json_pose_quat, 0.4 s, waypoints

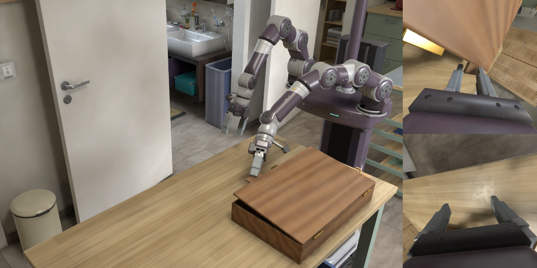R 549 -181 138, 38 1 -92, -92 0 -38, 94. L 720 86 125, 71 30 -63, 53 37 77, 33. Base. Camera 1702 842 953, -61 -64 -47, -73 69 0
{"right": {"position": [0.549, -0.181, 0.138], "rotation": [0.143, -0.693, 0.694, -0.133], "gripper": 0.094}, "left": {"position": [0.720, 0.086, 0.125], "rotation": [0.260, 0.448, 0.784, 0.341], "gripper": 0.033}, "base": [0.000, 0.000, 0.000]}

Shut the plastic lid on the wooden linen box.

{"left": {"position": [0.722, 0.083, 0.115], "rotation": [0.258, 0.465, 0.773, 0.345], "gripper": 0.032}}
